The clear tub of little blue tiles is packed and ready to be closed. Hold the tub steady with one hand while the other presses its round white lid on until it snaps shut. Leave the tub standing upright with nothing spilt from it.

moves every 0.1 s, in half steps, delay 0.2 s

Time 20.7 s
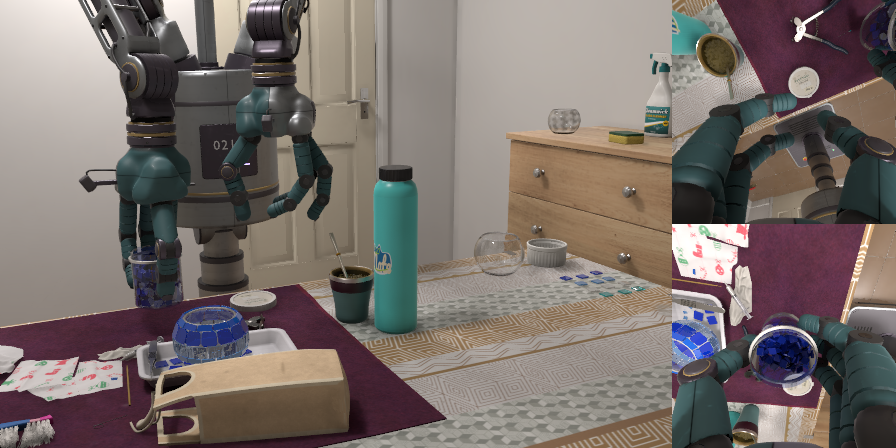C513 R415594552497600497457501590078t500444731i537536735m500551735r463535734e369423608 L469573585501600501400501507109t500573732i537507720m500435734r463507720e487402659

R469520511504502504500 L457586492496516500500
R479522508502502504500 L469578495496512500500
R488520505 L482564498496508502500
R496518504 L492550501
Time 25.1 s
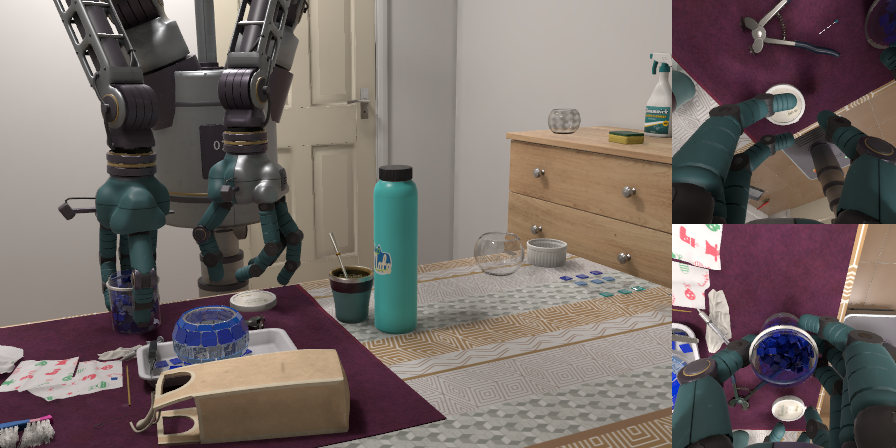C513 R405606554494600500458498591078t500445731i537536735m500551735r463535734e365430606 L456602582500600500402500522109t500573732i537507720m500435734r463507720e477425647

hold
hold
hold
hold
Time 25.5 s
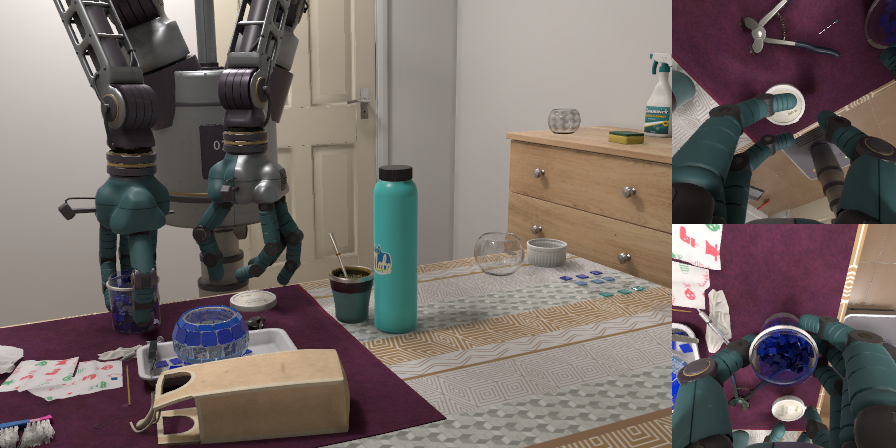C513 R405606554494600500458498591078t500445731i537536735m500551735r463535734e365430606 L456602582500600500402500522109t500573732i537507720m500435734r463507720e477425647

hold
hold
hold
hold
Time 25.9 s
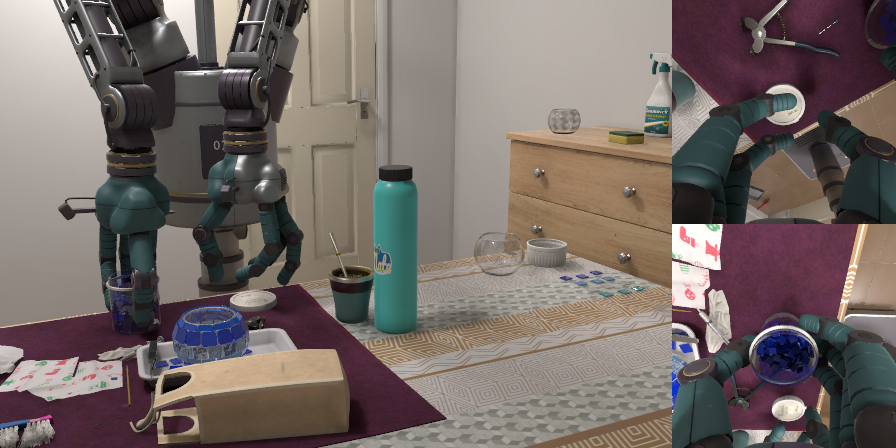C513 R405606554494600500458498591078t500445731i537536735m500551735r463535734e365430606 L456602582500600500402500522109t500573732i537507720m500435734r463507720e477425647

hold
hold
hold
hold
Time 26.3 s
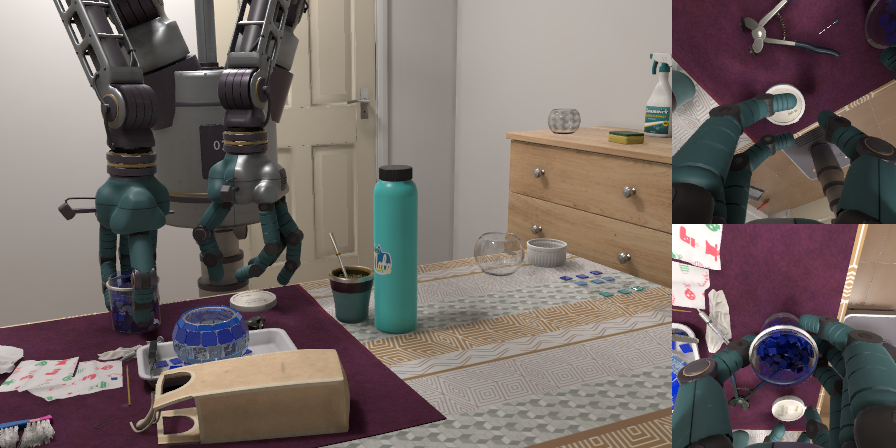C513 R405606554494600500458498591078t500445731i537536735m500551735r463535734e365430606 L456602582500600500402500522109t500573732i537507720m500435734r463507720e477425647

hold
hold
Rt500484500i500508500m500510501r500507500
Rt500481501i500511502m500511501r500511502
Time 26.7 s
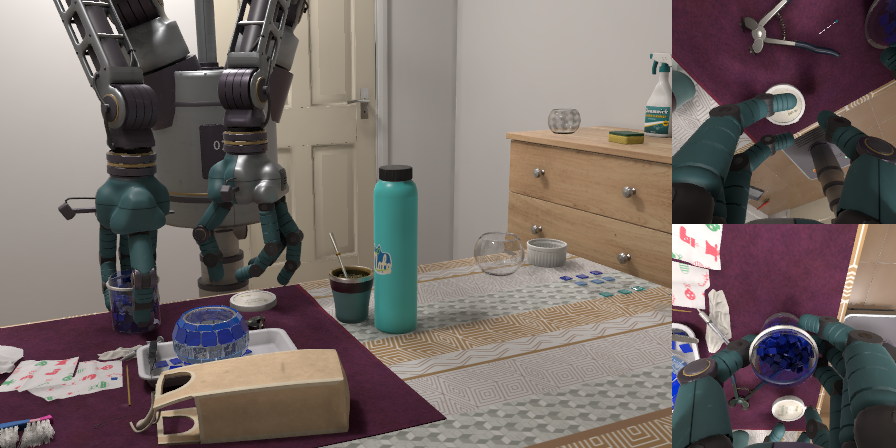C513 R405606554494600500458498591078t500445731i537536735m500551735r463535734e365430606 L456602582500600500402500522109t500573732i537507720m500435734r463507720e477425647

Rt500481501i500511502m500511501r500511502
R502498504t500485500i500511502m500510500r500511502
Rt500496499i500509500m500508499r500511501
Rt500501499i500507499m500508499r500511501
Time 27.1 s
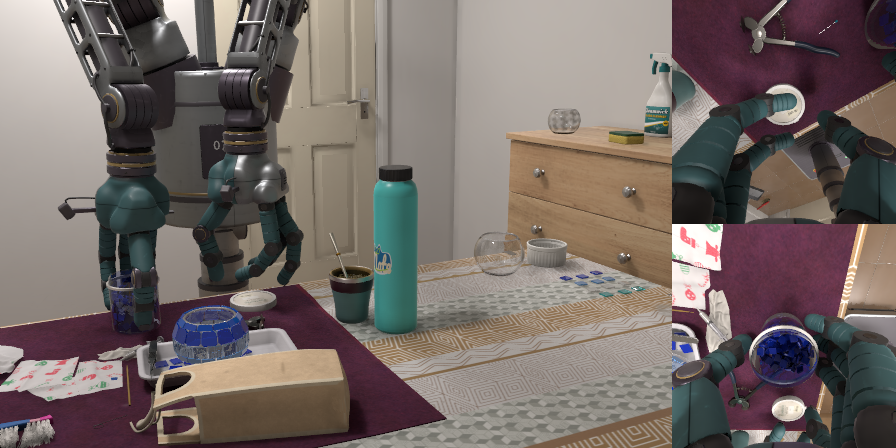C513 R405606554494600500458498591108t500426732i537548737m500562736r463547736e366430606 L456602582500600500402500522109t500573732i537507720m500435734r463507720e477425647

Rt500503500i500507499r500511501
Ri500508499r500510500
Ri500508500m500501500r500509500
Ri500508499r500508499
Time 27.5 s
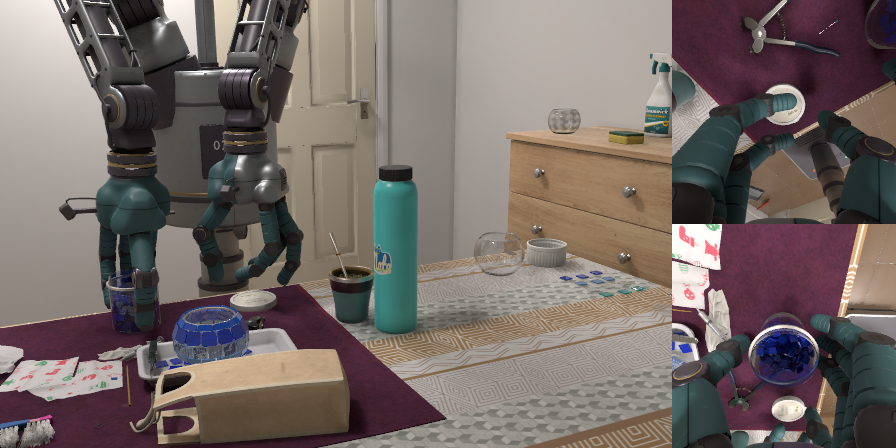C513 R405606554494600500458497591115t500427732i537557736m500570735r463560737e366430606 L456602582500600500402500522109t500573732i537507720m500435734r463507720e477425647

Ri500508499r500508499
Ri500508499r500508499
Rr500508499
Rr500508499
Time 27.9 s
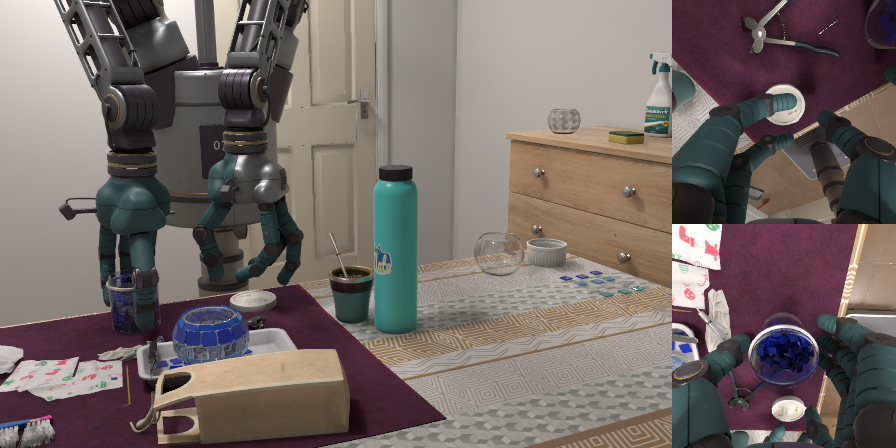C513 R405606554494600500458497591115t500427732i537567735m500570735r463570736e366430606 L456602582500600500402500522109t500573732i537507720m500435734r463507720e477425647

R502496502r500508499
R506496499r500506499
hold
hold
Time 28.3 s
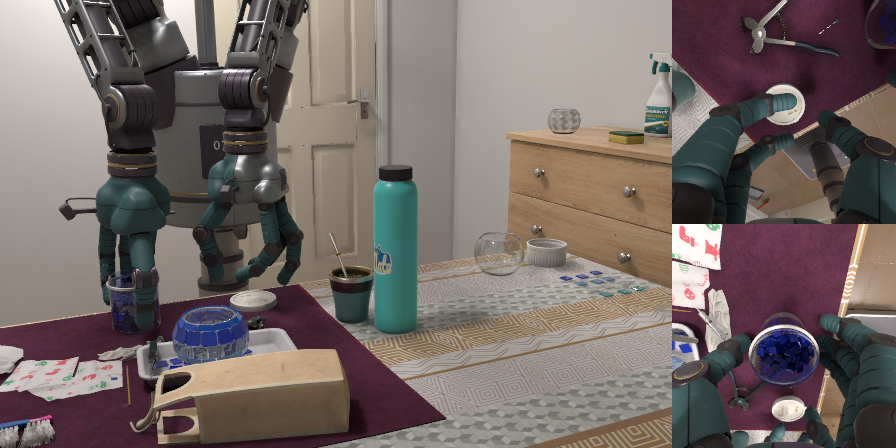C513 R406606554494600500458497591115t500427732i537570735m500570735r463579735e366431606 L456602582500600500402500522109t500573732i537507720m500435734r463507720e477425647

hold
R498492502503508488500
R496488500508518477500
R488484499509526467500
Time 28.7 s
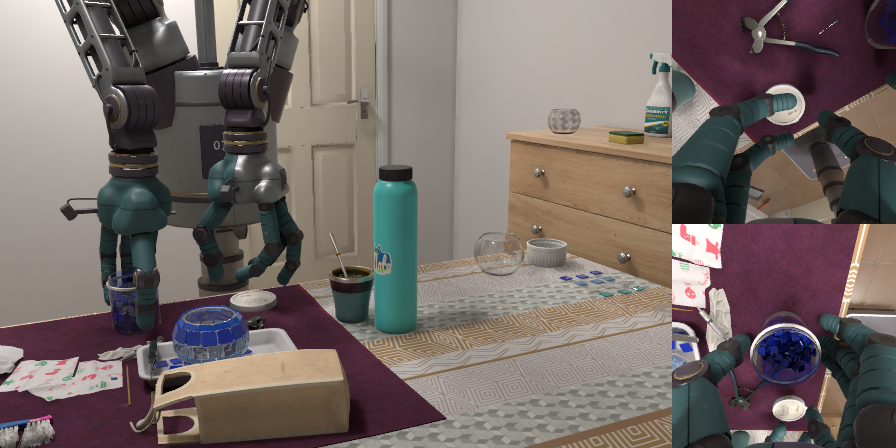C513 R407606554497600501460498591115t500427732i537570735m500570735r463580735e363431606 L456602582500600500402500522109t500573732i537507720m500435734r463507720e476425647

R490482499510528461500 L500498502
R488482499508530457500
R490482499506530455500
R492486501504532455500
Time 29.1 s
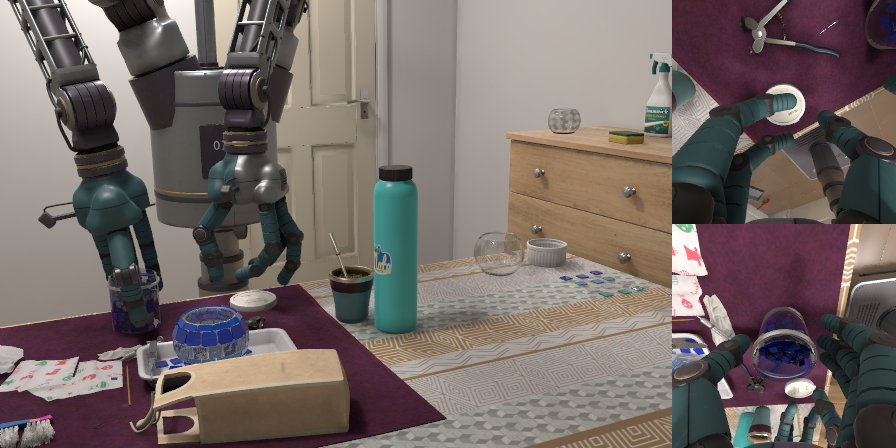C513 R405603554521598506478499598115t500427732i537570735m500570735r463580735e339436609 L456602582500600500402500521109t500573732i537507720m500435734r463507720e477425647

R492492503504532457500
R492498505502532458500
R493502507498532456500 L502500502
R491502507496530458500 L508514501
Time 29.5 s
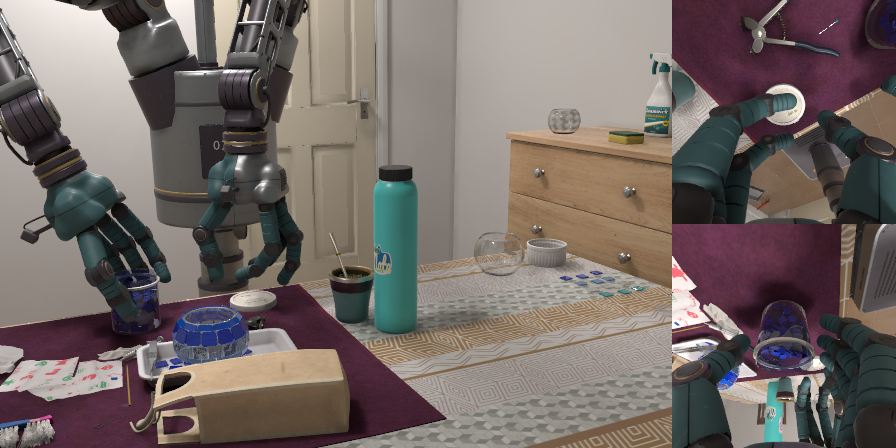C513 R405602554548588500500499600115t500427732i537570735m500570735r463580735e313448617 L456602582500600500402500522109t500573732i537507720m500435734r463507720e477425647

R493502509494530460500 L512532501
R497502506492530461500 L512540501
R497504508490530461500 L508534499
R497500506488526463500 L502524502
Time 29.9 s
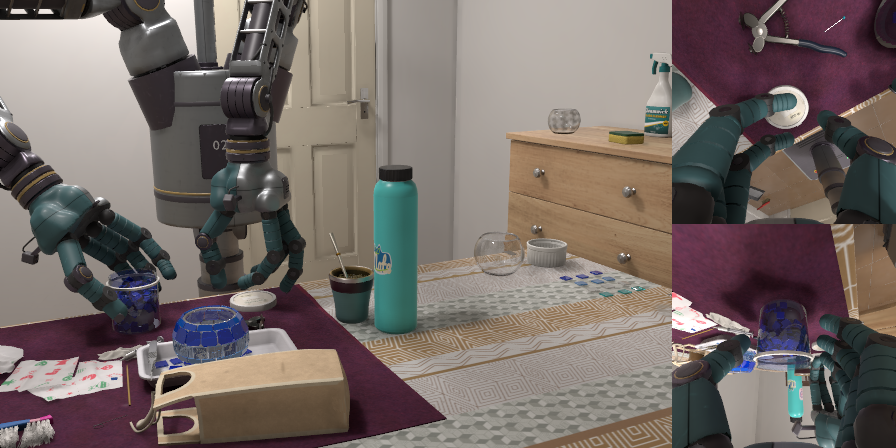C513 R404602554568572485522500598115t500427732i537570735m500570735r463580735e289469634 L458608582500600500402500521109t500573732i537507720m500435734r463507720e477430645

R497498506489520467500 L500516504
R498500504489516471500e470676627 L500512504
R500502504490510475500e493670619 L502510502
R500502504490506479500e516660607 L500512502
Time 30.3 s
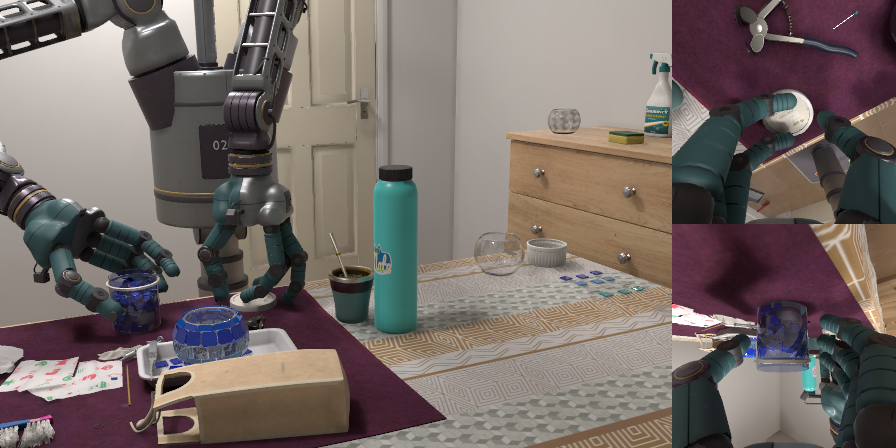C513 R404602555578555471535500594115t500427732i537570735m500570735r463580735e276500657 L458612582500600500402500521109t500573732i537507720m500436734r463507720e477434644

R500500502492504481500e533650597 L500514502
R500500500495502484500e537618575 L500516502
R500502500
R502498500498502496500
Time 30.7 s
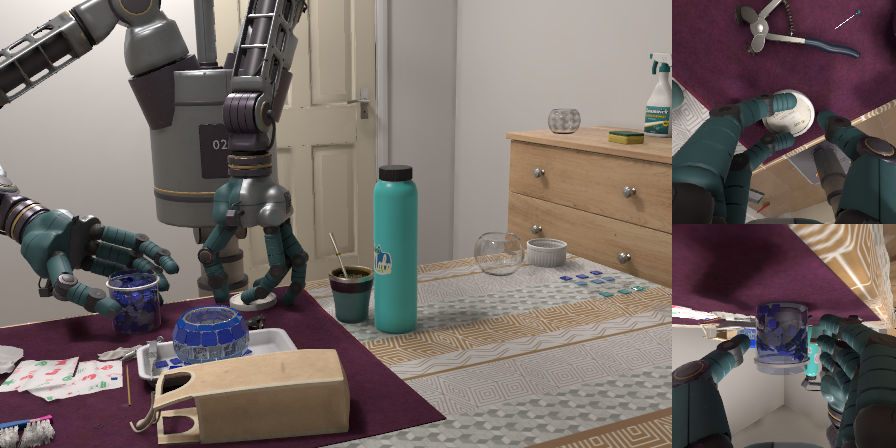C513 R403603555584543467537500593115t500427732i537570735m500570735r463580735e280527676 L458613582501600500402501521109t500573731i537507720m500436733r463507720e476434644

hold
R500498502
hold
hold
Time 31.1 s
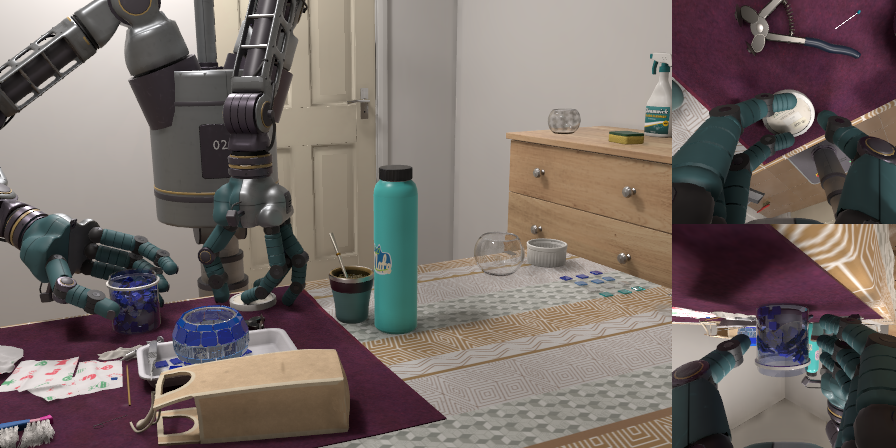C513 R403603555584541466538500593115t500427732i537570735m500570735r463580735e281530678 L458613582501600500402501521109t500573731i537507720m500436733r463507720e476434644

hold
hold
hold
hold
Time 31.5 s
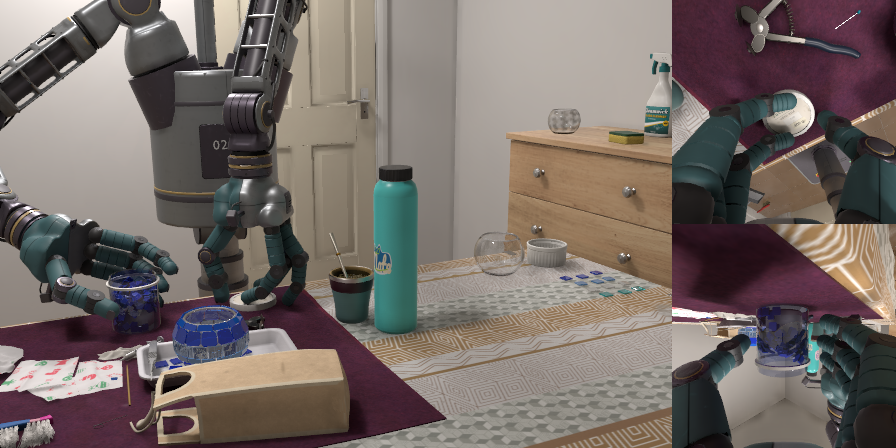C513 R403603555584541465538500593115t500427732i537570735m500570735r463580735e281530678 L458613582501600500402501521109t500573731i537507720m500436733r463507720e476435644

hold
hold
hold
hold
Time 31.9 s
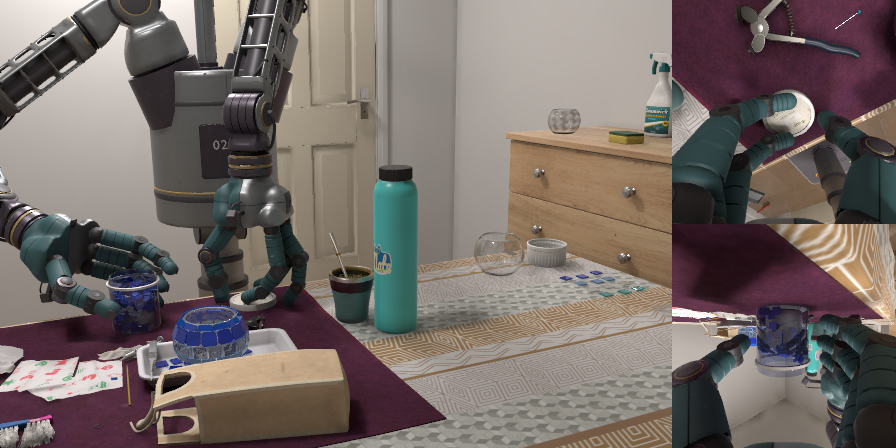C513 R403603555584541466538500593115t500427732i537570735m500570735r463580735e281530678 L458613582501600500402501521109t500573731i537507720m500436733r463507720e476435644

hold
hold
hold
hold
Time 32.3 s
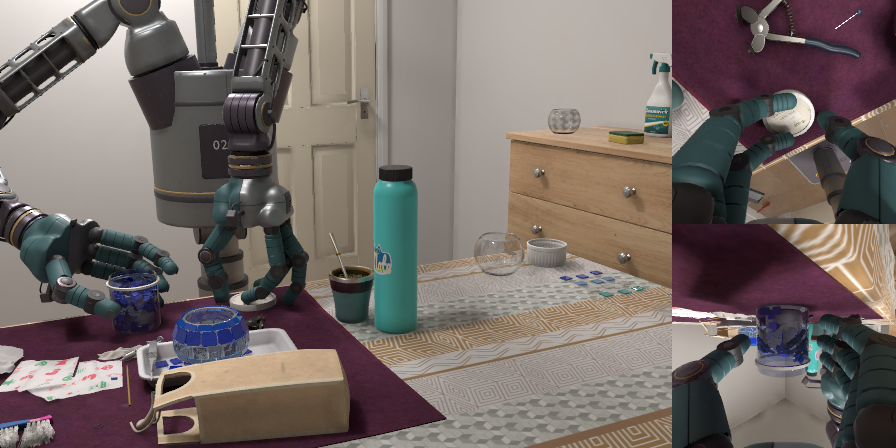C513 R403603555584541466538500593115t500427732i537570735m500570735r463580735e281530678 L458613582501600500402501521109t500573731i537507720m500436733r463507720e476435644

hold
hold
hold
hold
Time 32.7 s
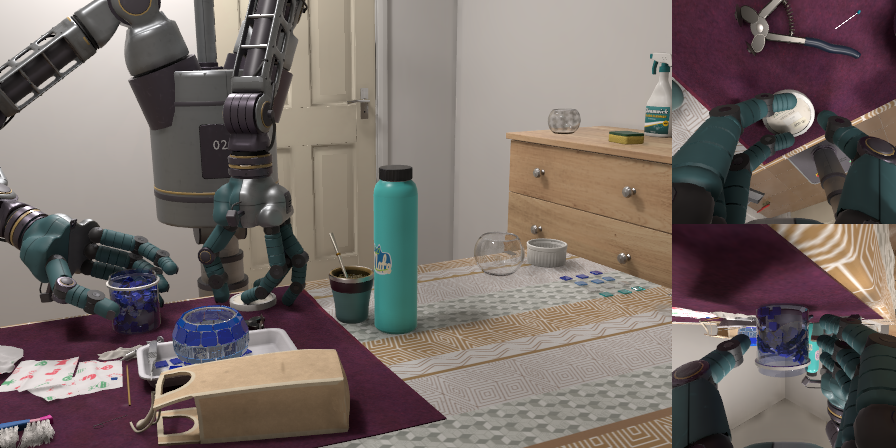C513 R403603555584541465538500593115t500427732i537570735m500570735r463580735e281530678 L458613582501600500402501521109t500573731i537507720m500436733r463507720e476435644

hold
hold
hold
hold
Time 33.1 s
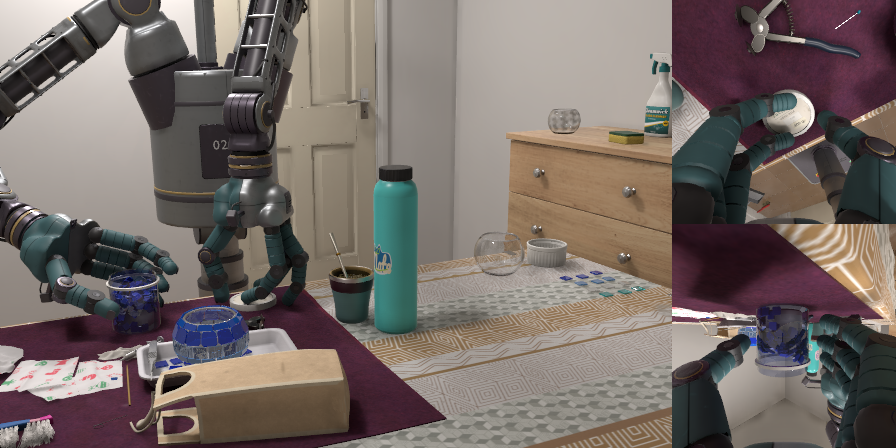C513 R403603555584541465538500593115t500427732i537570735m500570735r463580735e281530678 L458613582501600500402501521109t500573731i537507720m500436733r463507720e476435644

hold
hold
hold
hold
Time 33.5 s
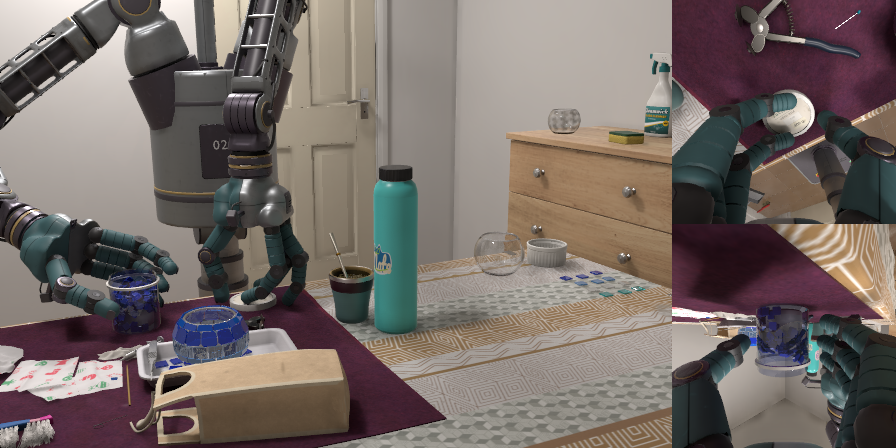C513 R403603555584541465538500593115t500427732i537570735m500570735r463580735e281530678 L458613582501600500402501521109t500573731i537507720m500436733r463507720e476435644

hold
hold
hold
hold
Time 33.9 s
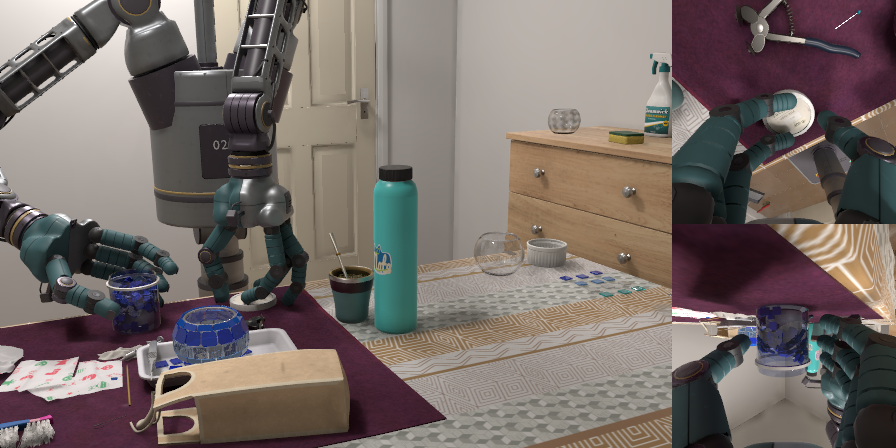C513 R403603555584541465538500593115t500427732i537570735m500570735r463580735e281530678 L458613582501600500402501521109t500573731i537507720m500436733r463507720e476435644

hold
hold
hold
hold
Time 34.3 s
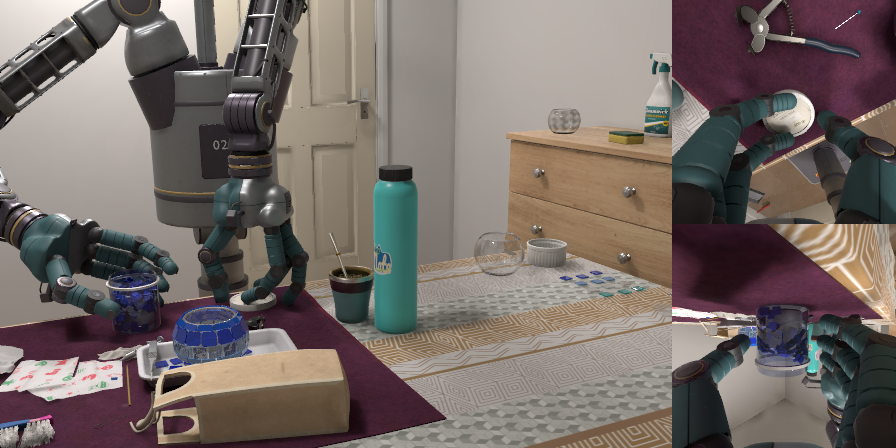C513 R403603555584541465538500593115t500427732i537570735m500570735r463580735e281530678 L458613582501600500402501521109t500573731i537507720m500436733r463507720e476435644

hold
hold
hold
hold
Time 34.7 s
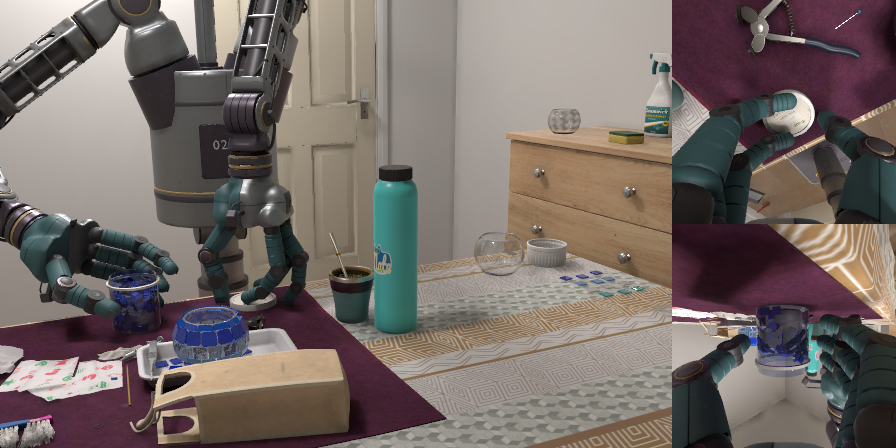C513 R403603555584541466538500593115t500427732i537570735m500570735r463580735e281530678 L458613582501600500402501521109t500573731i537507720m500436733r463507720e476435644

hold
hold
hold
hold
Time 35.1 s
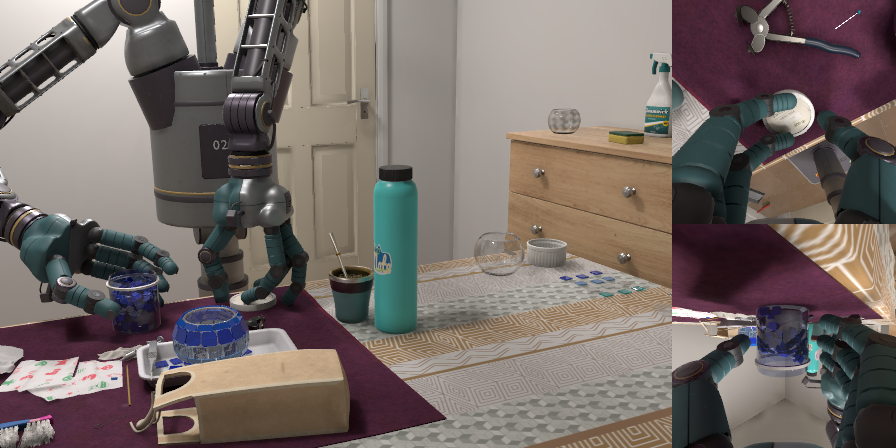C513 R403603555584541465538500593115t500427732i537570735m500570735r463580735e281530678 L458613582501600500402501521109t500573731i537507720m500436733r463507720e476435644

hold
hold
hold
hold
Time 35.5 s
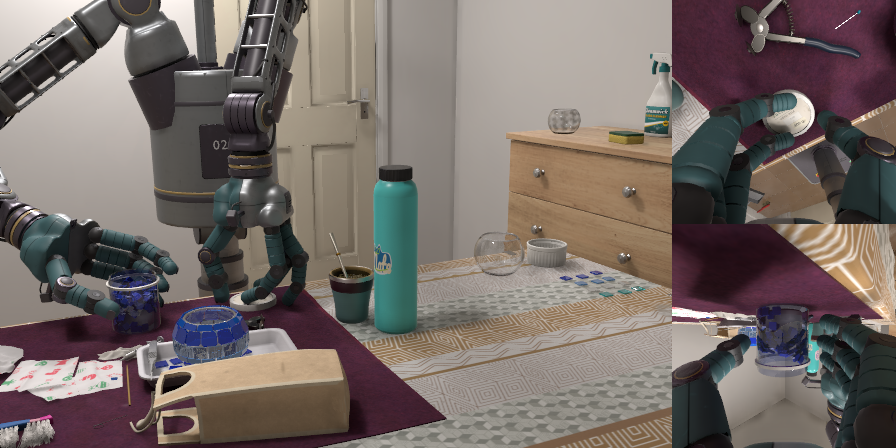C513 R403603555584541465538500593115t500427732i537570735m500570735r463580735e281530678 L458613582501600500402501521109t500573731i537507720m500436733r463507720e476435644

hold
hold
hold
hold
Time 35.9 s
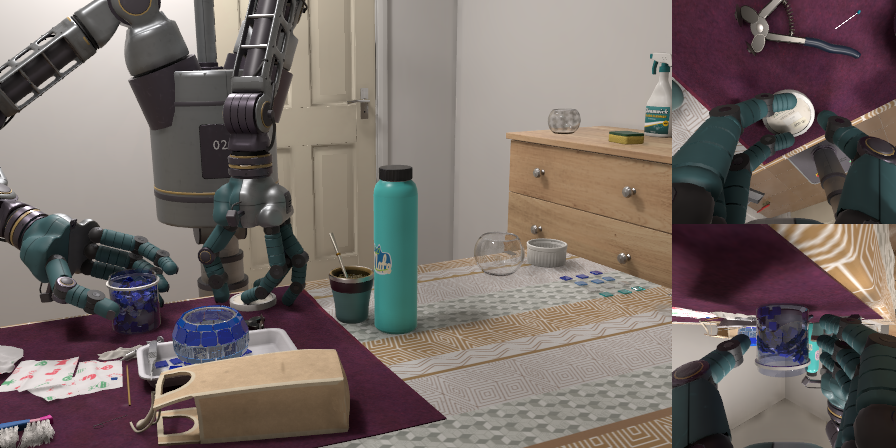C513 R403603555584541465538500593115t500427732i537570735m500570735r463580735e281530678 L458613582501600500402501521109t500573731i537507720m500436733r463507720e476435644

hold
hold
hold
hold
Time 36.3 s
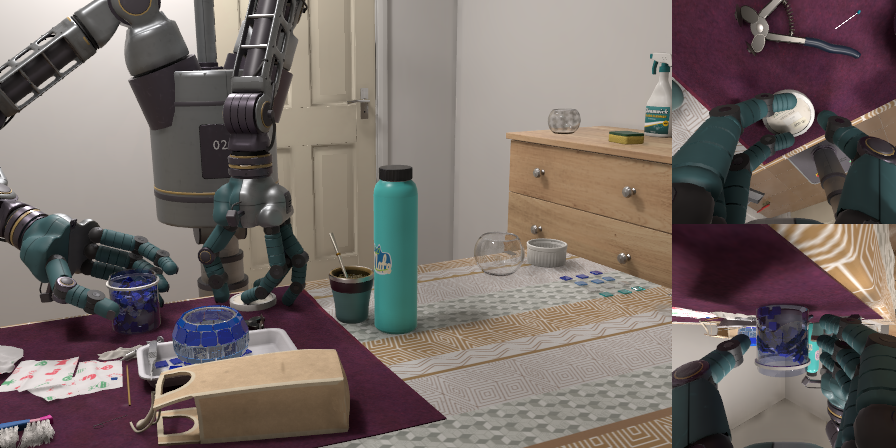C513 R403603555584541466538500593115t500427732i537570735m500570735r463580735e281530678 L458613582501600500402501521109t500573731i537507720m500436733r463507720e476435644

hold
hold
hold
hold
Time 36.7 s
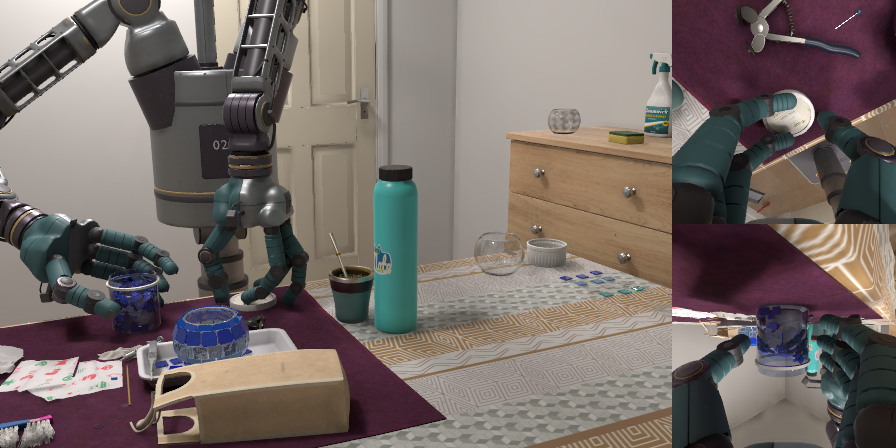C513 R403603555584541465538500593115t500427732i537570735m500570735r463580735e281530678 L458613582501600500402501521109t500573731i537507720m500436733r463507720e476435644

hold
hold
hold
hold
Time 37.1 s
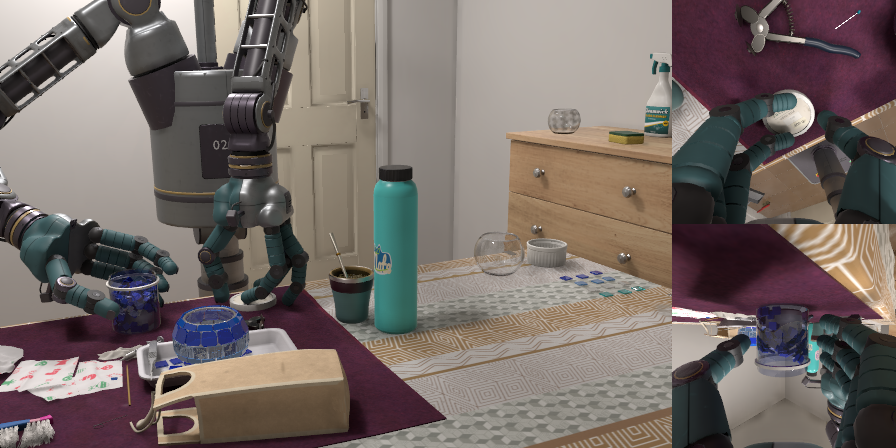C513 R403603555584541466538500593115t500427732i537570735m500570735r463580735e281530678 L458613582501600500402501521109t500573731i537507720m500436733r463507720e476435644

hold
hold
hold
hold
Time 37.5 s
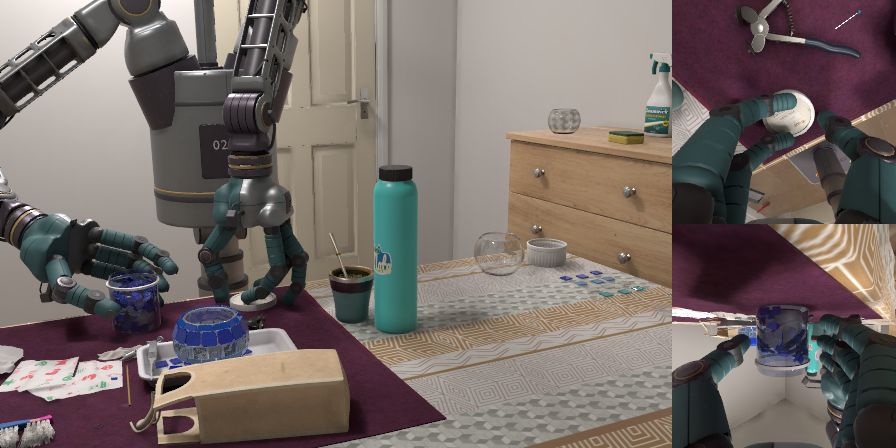C513 R403603555584541465538500593115t500427732i537570735m500570735r463580735e281530678 L458613582501600500402501521109t500573731i537507720m500436733r463507720e476435644

hold
hold
L498508502m500501500
L498500502e510510499
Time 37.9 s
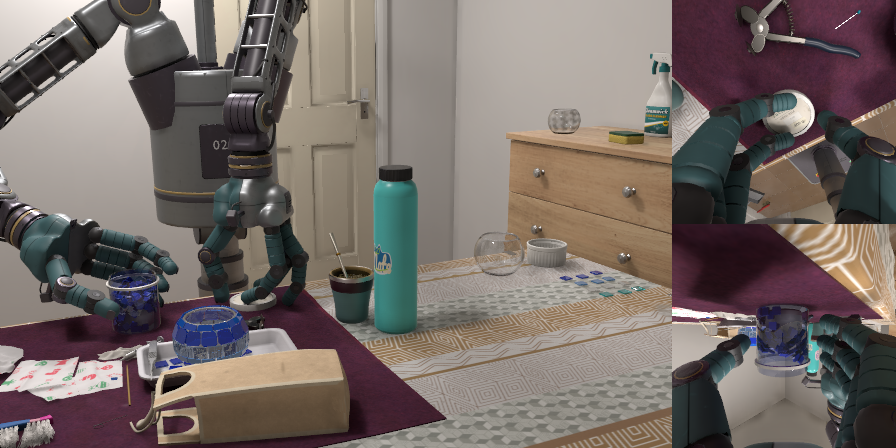C513 R403603555584541465538500593115t500427732i537570735m500570735r463580735e281530678 L458613582501600500402501521109t500573731i537507720m500436733r463507720e476435644

hold
hold
hold
L500500504t500495500m500501501
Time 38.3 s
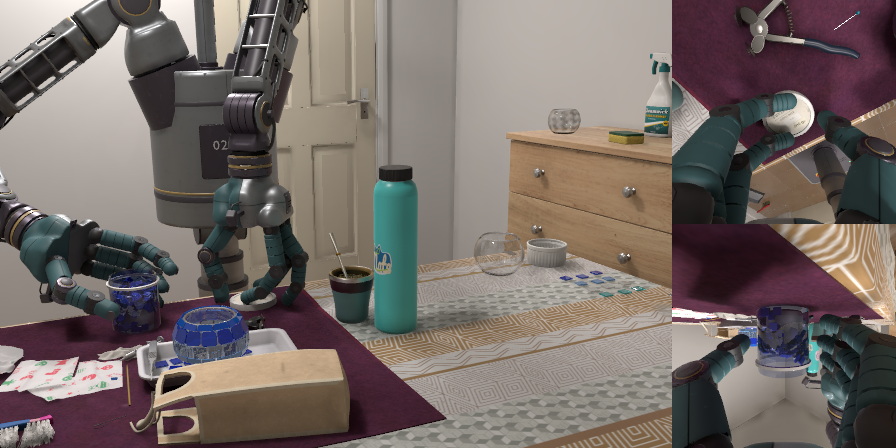C513 R403603555584541466538500593115t500427732i537570735m500570735r463580735e281530678 L458613582500600500402500522108t500573732i537507720m500436733r463507720e477434644

hold
hold
Lt500495500
Lt500495500
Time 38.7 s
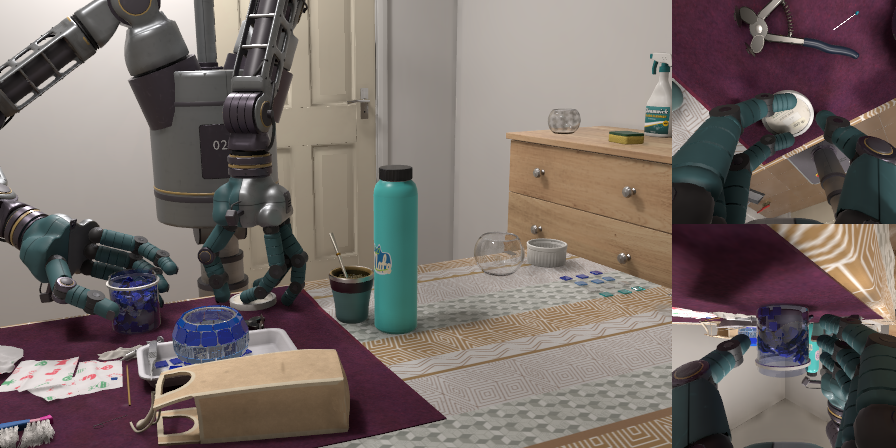C513 R403603555584541466538500593115t500427732i537570735m500570735r463580735e281530678 L458612582500600500402500522105t500570732i537507720m500436733r463507720e477434644

hold
Lt500496500
Lt500496500
hold
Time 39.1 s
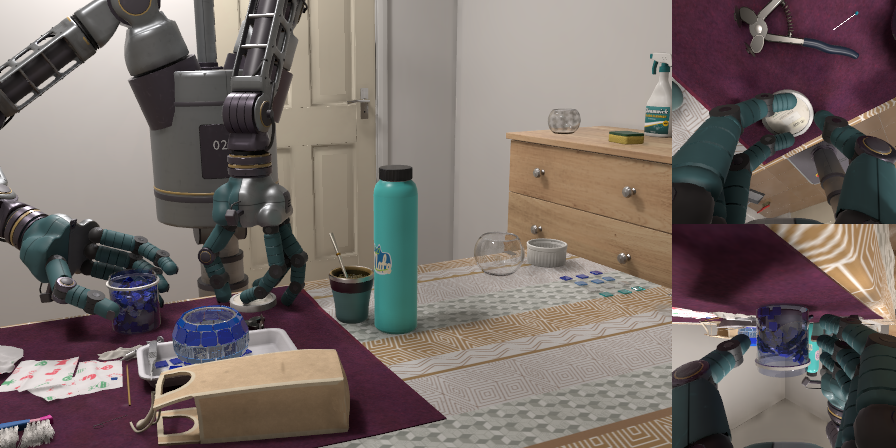C513 R403603555584541466538500593115t500427732i537570735m500570735r463580735e281530678 L458612582500600500402500521103t500567732i537507720m500436733r463507720e477434644

Lt500496500
hold
Lt500496500
Rt500516500i500489500m500489500
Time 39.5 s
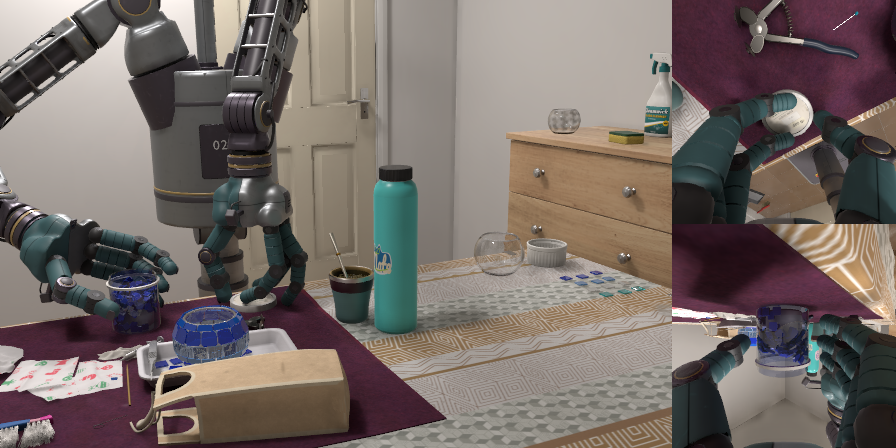C513 R403603555584541466538500593115t500427732i537570735m500570735r463580735e281530678 L458612582500600500402500521102t500566732i537507720m500436733r463507720e477434644

hold
Rt500516500i500490500m500489500 Lt500496500
Ri500491500m500491500
Ri500491500m500491500
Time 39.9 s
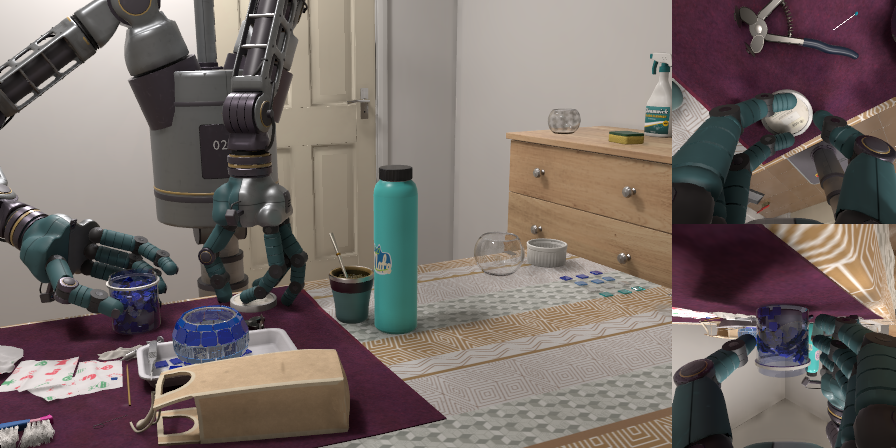C513 R403603555584541466538500593091t500441732i537560735m500560735r463580735e281530678 L458612582500600500402500521101t500565732i537507720m500435733r463507720e477434644

Rt500505500i500492500m500491500 Lt500496500
Rt500508499i500494500m500492500
Rt500509499m500492500
Rt500510498i500496500m500491499 Lt500496500
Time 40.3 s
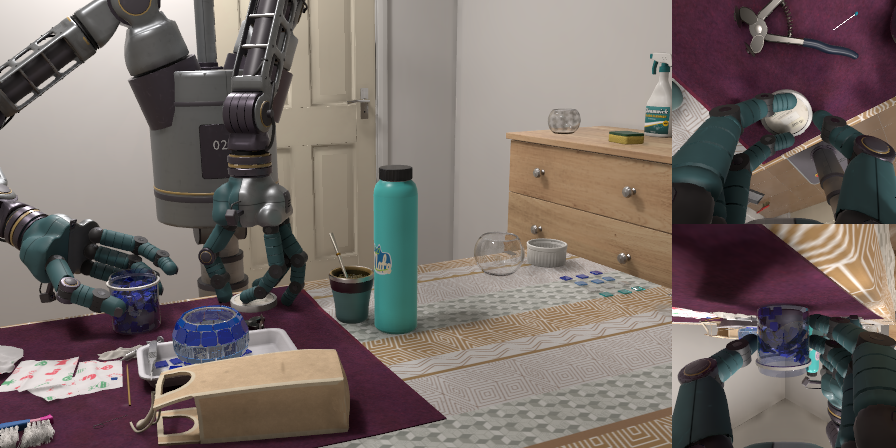C513 R403603555584541465538500593079t500444732i537551735m500552735r463580735e281530678 L458612582500600500402500521101t500564732i537507720m500435734r463507720e477434644

Rt500511498i500495500m500490499
Ri500493499m500489498
Ri500492499 Lt500496500
Rt500510498i500491498
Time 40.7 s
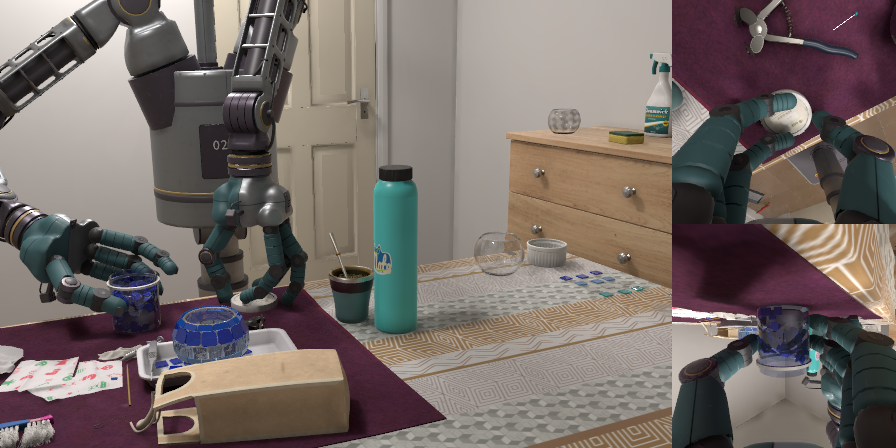C513 R403603555584541466538500593077t500446732i537551735m500551735r463580735e281530678 L458612582500600500402500521100t500564732i537507720m500435734r463507720e477434644

Ri500490498m500489498
L502500504
L502498504
hold
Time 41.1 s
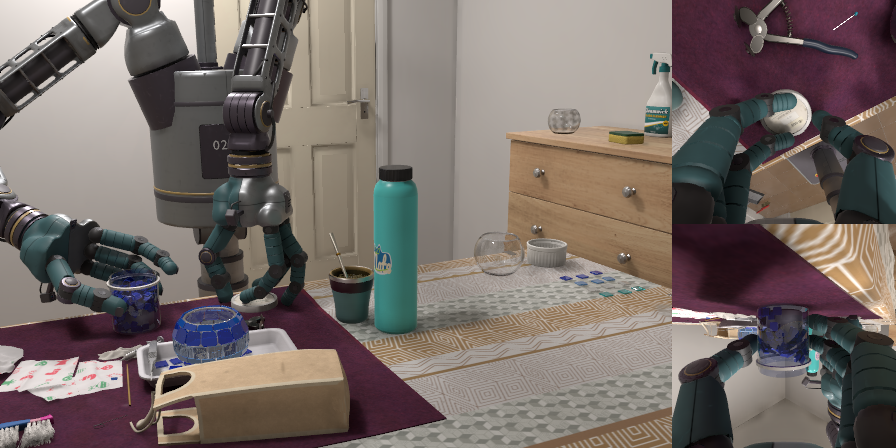C513 R403603555584541466538500593077t500445732i537550735m500550735r463580735e281530678 L458612582500600500402500521099t500563732i537507720m500435734r463507720e477434644

Lm500502500
Lt500495499m500502500
hold
Lt500497500
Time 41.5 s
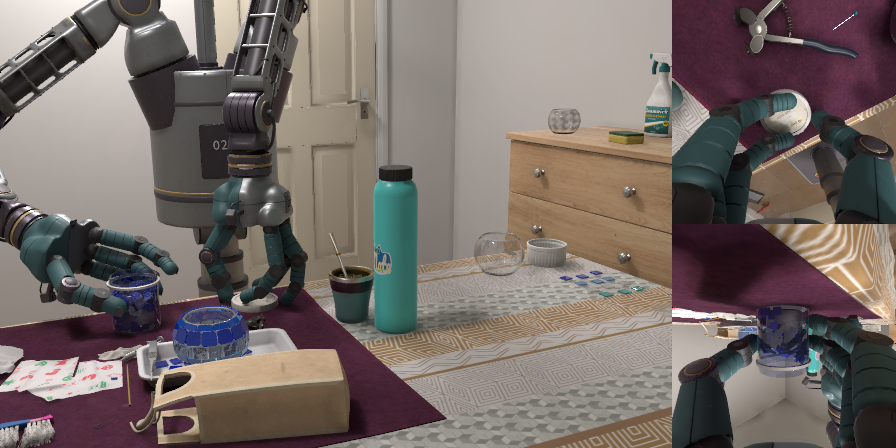C513 R403603555584541466538500593077t500445732i537549735m500550735r463580735e281530678 L458612582500600500402500522097t500562732i537507720m500436734r463507720e478434644

hold
Lt500501500
Lt500501500
hold
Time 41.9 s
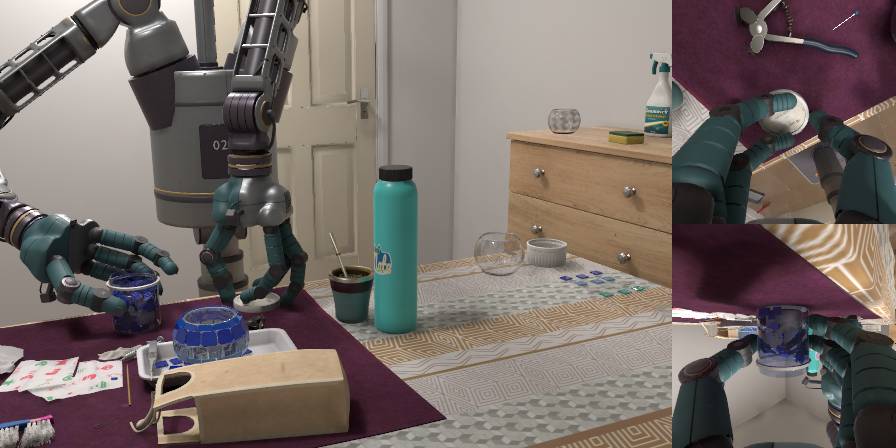C513 R403603555584541466538500593077t500445732i537549735m500550735r463580735e281530678 L458612582500600500402500522094t500559732i537507720m500436734r463507720e478434644

Lm500502500
hold
hold
hold
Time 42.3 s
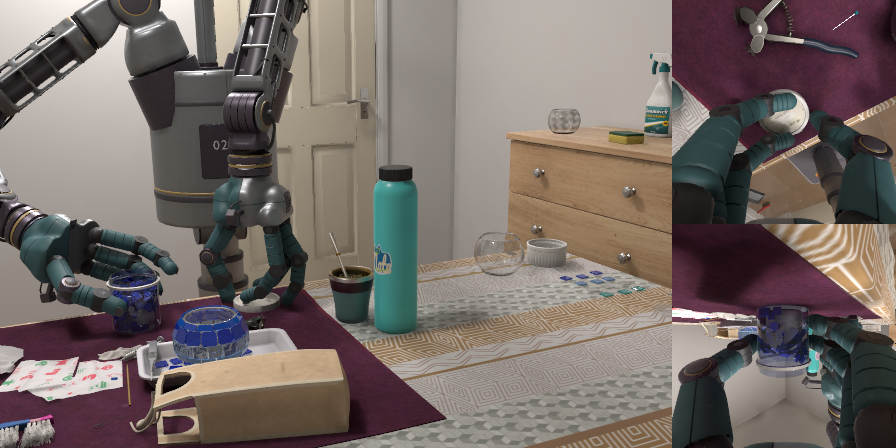C513 R403603555584541466538500593077t500445732i537549735m500550735r463580735e281530678 L458612582500600500402500522094t500559732i537507720m500437734r463507720e478434644

hold
L500496502
hold
hold
